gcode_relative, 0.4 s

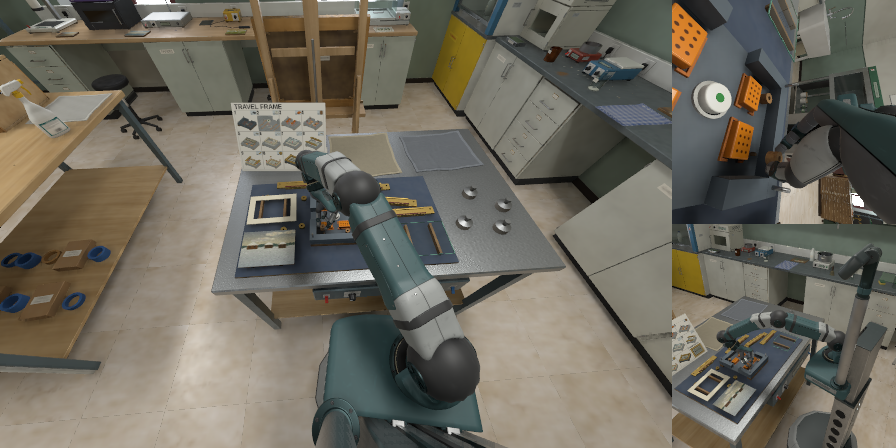R 478 276 85, -47 21 -86, -40 -91 0, 6, tips 15 31 124, 16 59 126, 7 45 63. Base. Head 6 55. Camera 13 181 771, 57 6 -82, 10 -99 0

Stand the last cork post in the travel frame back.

G91 G1 X0.9 Y-1.2 Z-16.5 A-1.2 B0.0 C-1.0 S0.0
